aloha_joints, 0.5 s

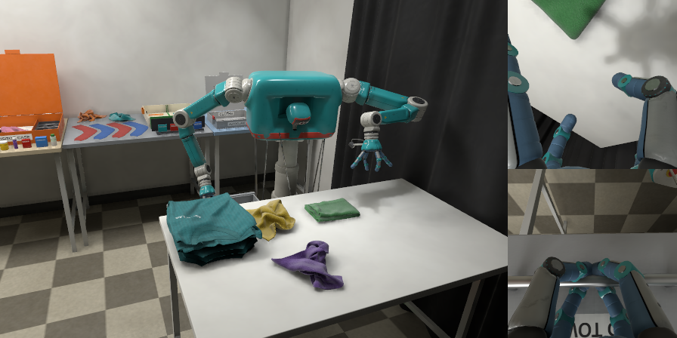R joints -31 57 -54 90 -96 -27 95, 83 -407 677, 62 16 -77, 37 80 47, 0, tips 0 -8 119, 5 0 119, 0 6 119, -5 0 118. L joints 39 73 -53 141 53 -83 82, 353 290 998, 34 1 -94, -93 -12 -34, 60, tips 0 37 123, 95 0 110, 0 -37 123, -95 0 110. Torso joints 555. Base. Camera 1773 -473 1615, -91 15 -39, 15 99 3
[0.688, 1.274, -0.922, 2.454, 0.921, -1.454, 1.424, 0.48, 0.000, 0.037, 0.123, 0.095, 0.000, 0.110, 0.000, -0.037, 0.123, -0.095, 0.000, 0.110, -0.543, 0.993, -0.937, 1.566, -1.667, -0.467, 1.654, 0.00, 0.000, -0.008, 0.119, 0.005, 0.000, 0.119, 0.000, 0.006, 0.119, -0.005, 0.000, 0.118, 0.555, 0.000, 0.000, 0.000]

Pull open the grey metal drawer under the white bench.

[0.684, 1.278, -0.921, 2.455, 0.920, -1.450, 1.423, 0.48, 0.000, 0.037, 0.123, 0.097, 0.000, 0.108, 0.000, -0.037, 0.123, -0.097, 0.000, 0.109, -0.582, 1.014, -0.991, 1.537, -1.765, -0.554, 1.753, 0.00, 0.000, 0.006, 0.109, -0.018, 0.000, 0.100, 0.000, -0.017, 0.101, 0.017, 0.000, 0.102, 0.556, 0.000, 0.000, 0.000]
